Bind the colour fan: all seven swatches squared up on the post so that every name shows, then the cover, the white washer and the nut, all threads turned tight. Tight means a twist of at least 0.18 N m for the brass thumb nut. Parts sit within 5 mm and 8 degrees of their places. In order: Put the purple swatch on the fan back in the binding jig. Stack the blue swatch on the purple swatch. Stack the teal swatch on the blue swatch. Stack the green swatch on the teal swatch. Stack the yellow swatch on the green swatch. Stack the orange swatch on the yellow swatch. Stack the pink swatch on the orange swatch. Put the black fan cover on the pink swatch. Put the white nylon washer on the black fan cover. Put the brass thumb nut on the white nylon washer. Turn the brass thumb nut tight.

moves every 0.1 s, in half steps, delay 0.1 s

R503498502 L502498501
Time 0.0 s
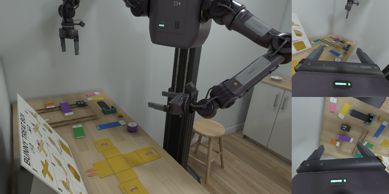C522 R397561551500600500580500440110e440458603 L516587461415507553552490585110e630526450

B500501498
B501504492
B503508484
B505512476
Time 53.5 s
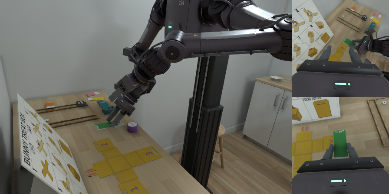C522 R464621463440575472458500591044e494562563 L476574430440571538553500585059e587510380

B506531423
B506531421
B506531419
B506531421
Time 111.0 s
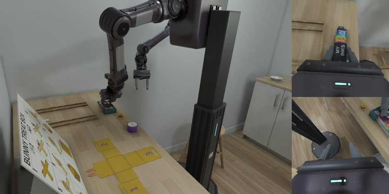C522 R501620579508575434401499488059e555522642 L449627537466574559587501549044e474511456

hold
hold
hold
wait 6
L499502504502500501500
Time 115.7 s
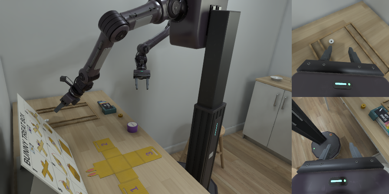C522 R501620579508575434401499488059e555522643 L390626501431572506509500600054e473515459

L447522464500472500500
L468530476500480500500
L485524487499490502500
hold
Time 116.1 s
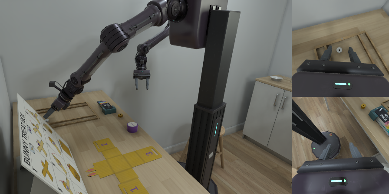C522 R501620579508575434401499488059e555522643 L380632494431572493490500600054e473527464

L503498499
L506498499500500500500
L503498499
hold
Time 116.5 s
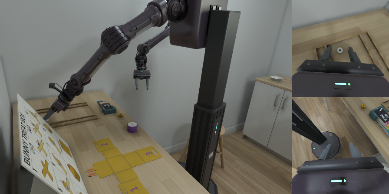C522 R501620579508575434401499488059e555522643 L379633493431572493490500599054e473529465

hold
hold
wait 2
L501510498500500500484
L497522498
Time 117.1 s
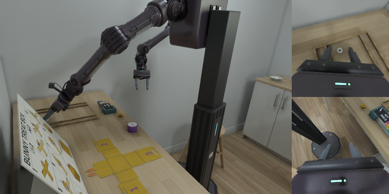C522 R501620579508575434401499488059e555522643 L379633494431572493490500599054e473529465

L496520499
L494512501
hold
L502500501
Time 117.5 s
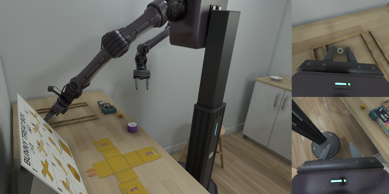C522 R501620579508575434401499488059e555522643 L378637493431572493490500599038e473533469

L503498499
hold
hold
L503496499500500500472
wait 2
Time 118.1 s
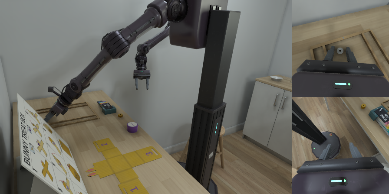C522 R501620579508575434401499488059e555522643 L378638493431572493490500599038e473533469

hold
hold
hold
L504486501
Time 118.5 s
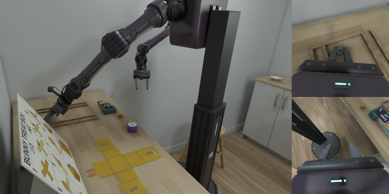C522 R501620579508575434401499488059e555522643 L378638493431572493490500599021e473533469

L509464504
L528450512500504500500
L556450524500508500500
L578460531500512500500
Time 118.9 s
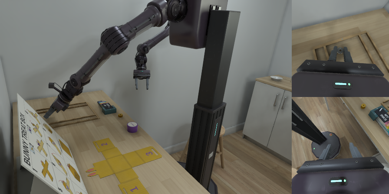C522 R501620579508575434401500488059e555522643 L380632495431572494491500600021e473527464

L588476538500514500500
L594490543500514500500
L593496544500512500500
L593498541500512500500
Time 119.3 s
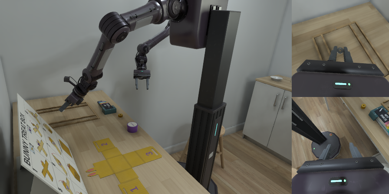C522 R501620579508575434401499488059e555522643 L399626503431572500501500600021e473516458

L594498543500514500500
L594496543502514501500
L594496543501514503500
L597498542499514502500
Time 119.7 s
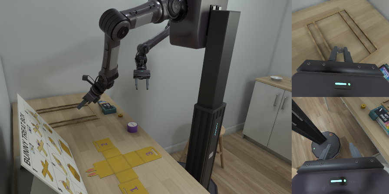C522 R501620579508575434401499488059e555522643 L419625512431572507510500599021e474514457

L594498543500514500500
L591498540500514500500
L589498539500512500500
L577496536500510500500
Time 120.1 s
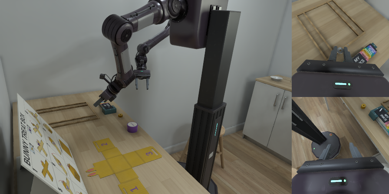C522 R501620579508575434401499488059e555522643 L440625521432572514521500598021e477519456

L559498528502508501500
L538498516502506501500
hold
L504500501
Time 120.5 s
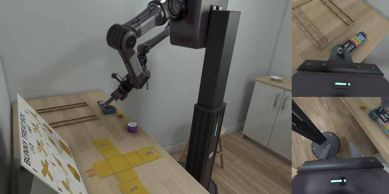C522 R501620579508575434401499488059e555522642 L452625527433572519527500596021e480526456

hold
hold
hold
hold
hold
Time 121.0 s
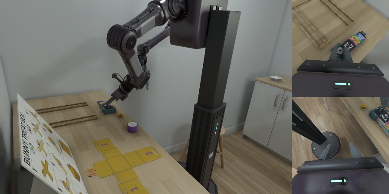C522 R501620579508575434401499488059e555522642 L453625527433572519527500596021e480526456

hold
hold
hold
hold
hold
L503498502
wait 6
L506504502
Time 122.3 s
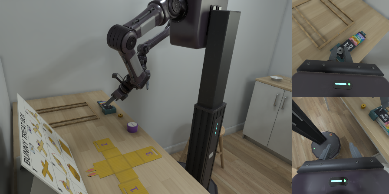C522 R501620579508575434401499488059e555522642 L453625527433572519527500596021e480526457

L507508505
L505506503
L503504502
L504506501
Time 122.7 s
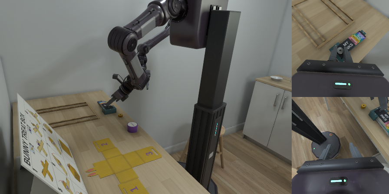C522 R501620579508575434401499488059e555522642 L453627528433572519527500596021e481528457

L503508499
L503512499
L503514499
L503512499
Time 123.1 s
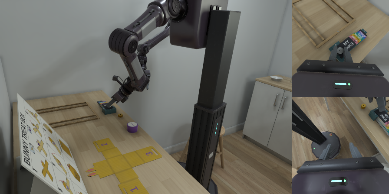C522 R501620579508575434401499488059e555522642 L453629528433572519527500596021e482529457

L502508501
hold
L503500499
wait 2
L503498499499500502522
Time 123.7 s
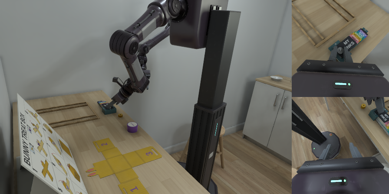C522 R501620579508575434401499488059e555522642 L453631528433572519527500596021e482531458

hold
hold
hold
hold
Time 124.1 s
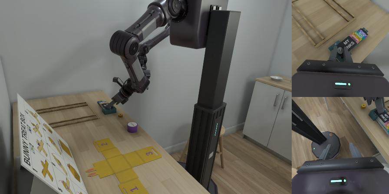C522 R501620579508575434401499488059e555522642 L453631528433572519527500596023e483531458

hold
hold
hold
L503486499
L499464494499498497500
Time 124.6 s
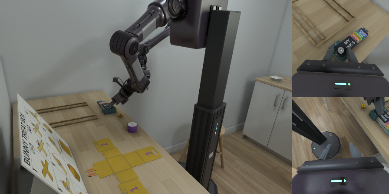C522 R501620579508575434401499488059e555522642 L453631528433572519527500596043e483531458

L487452477497492493500
L472456449498484489500
L469474435497476483500
L479492435497472479500
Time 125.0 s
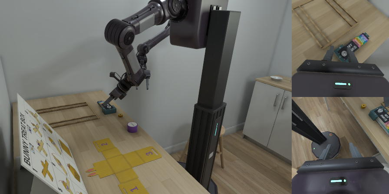C522 R501620579508575434401499488059e555522642 L450623522435575514521500598043e477518455

L499504441499470477500
L521508449499470477500
L533508459500470478500
L537510470502470479500
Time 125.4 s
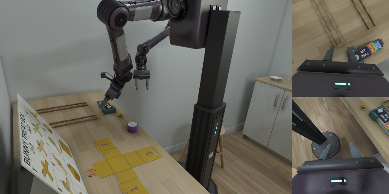C522 R501620579508575434401500488059e555522642 L448623509447585500500500600043e472503456

L541510479503470478500
L540508488503470478500
L538506497505470479500
L537504506506470477500
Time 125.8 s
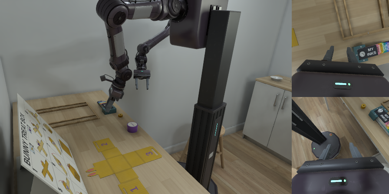C522 R501620579508575434401499488059e555522643 L456625505462592492477500597043e471502457

L537502510507470478500
L536502515508470481500
L534504521509470480500
L532504524511472481500
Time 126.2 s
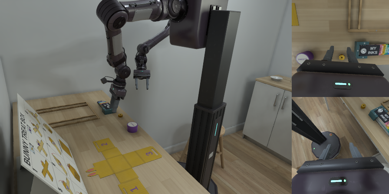C522 R501620579508575434401499488059e555522643 L463626507479597490456500590043e471505457

L533506523511472483500
L530512523511472483500
L525520520512476486500
L519528515508484491500
